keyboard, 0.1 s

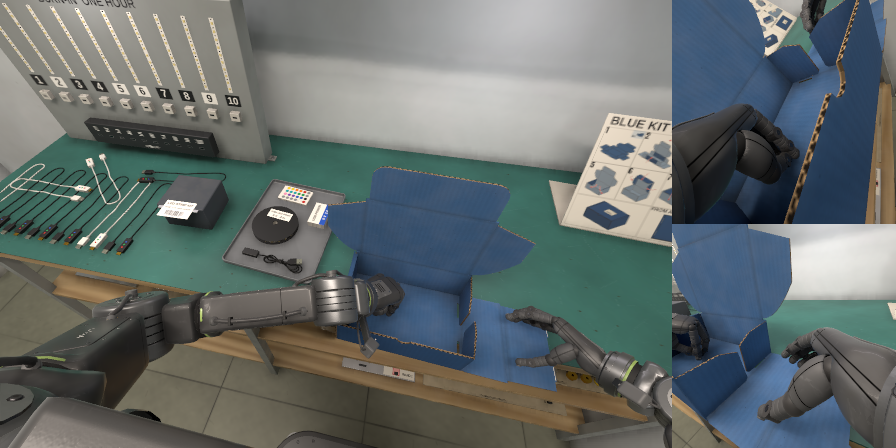R 325 547 189, -74 65 15, 10 -12 99, 64, tips 13 3 105, 18 79 106, 3 81 105, -11 82 102, -23 82 89. L 105 585 264, 12 99 9, -82 15 -55, 0, tips 11 -39 99, 20 -37 104, 3 -39 103, -10 -42 103, -23 -44 92. Base. Head 12 50. Camera 1399, 0 77 64, 100 0 0

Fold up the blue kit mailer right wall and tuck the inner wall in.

R> d1 f2 s9 i3 l2 z6 index 0 -2 1
